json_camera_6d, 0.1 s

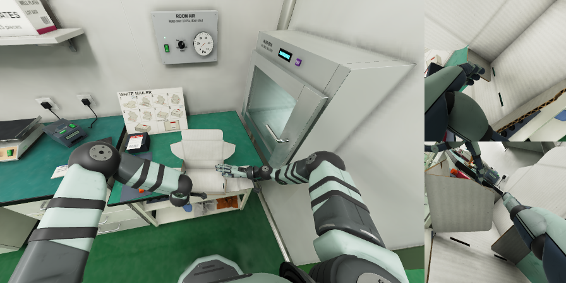R 80 200 751, -54 61 58, -78 -62 -8, 23, tips 46 87 62, 22 118 85, 4 129 86, -17 118 85. L -123 233 683, -1 67 74, 23 72 -65, 81, tips 13 31 89, 18 -110 90, 3 -111 90, -10 -111 88. Base. Camera 1492, 0 -70 -72
{"right": {"position": [0.080, 0.200, 0.751], "rotation": [-0.306, 0.495, -0.813, -0.783, -0.617, -0.080], "gripper": 0.023, "thumb": [0.046, 0.087, 0.062], "index": [0.022, 0.118, 0.085], "middle": [0.004, 0.129, 0.086], "ring": [-0.017, 0.118, 0.085]}, "left": {"position": [-0.123, 0.233, 0.683], "rotation": [0.974, -0.160, 0.161, 0.226, 0.724, -0.651], "gripper": 0.081, "thumb": [0.013, 0.031, 0.089], "index": [0.018, -0.110, 0.090], "middle": [0.003, -0.111, 0.090], "ring": [-0.010, -0.111, 0.088]}, "base": [0.000, 0.000, 0.000]}

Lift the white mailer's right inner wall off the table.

{"right": {"position": [0.081, 0.191, 0.739], "rotation": [-0.334, 0.495, -0.802, -0.801, -0.598, -0.035], "gripper": 0.024, "thumb": [0.046, 0.087, 0.062], "index": [0.022, 0.120, 0.081], "middle": [0.004, 0.129, 0.085], "ring": [-0.017, 0.117, 0.087]}, "left": {"position": [-0.124, 0.233, 0.683], "rotation": [0.974, -0.158, 0.160, 0.225, 0.725, -0.651], "gripper": 0.081, "thumb": [0.013, 0.031, 0.089], "index": [0.017, -0.111, 0.090], "middle": [0.003, -0.111, 0.090], "ring": [-0.010, -0.111, 0.087]}, "base": [0.000, 0.000, 0.000]}
